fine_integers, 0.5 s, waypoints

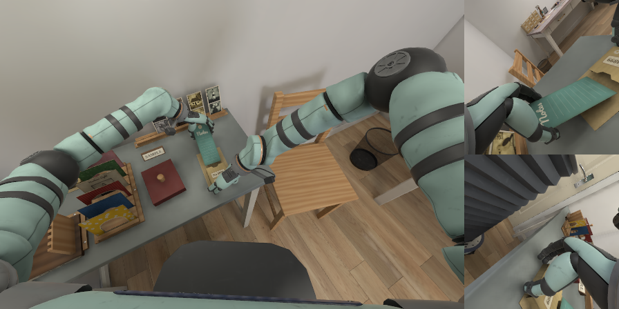R 358 43 15, 21 15 -97, -56 83 0, 46, tips 13 10 105, 17 68 106, 4 69 105. L 542 130 51, -4 -4 -100, -44 90 -2, 47, tips 12 -9 105, 18 -70 106, 4 -67 106. Base. Head 2 52. Camera 110 4 583, 55 2 -84, 4 -100 0
35764,4260,1455,-8464,27618,1128,4617,1284,990,10466,1733,6837,10569,363,6897,10532,54196,13028,5136,7013,-30181,416,4666,1216,-903,10458,1777,-6969,10556,373,-6688,10556,0,0,0,379,9076

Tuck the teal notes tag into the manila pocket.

35775,4255,1468,-8425,27605,1141,4589,1214,963,10469,1728,6833,10571,364,6911,10533,53275,12400,4089,7047,-29787,757,3199,1181,-1188,10463,1841,-6678,10557,372,-6675,10555,10,3,0,388,9047
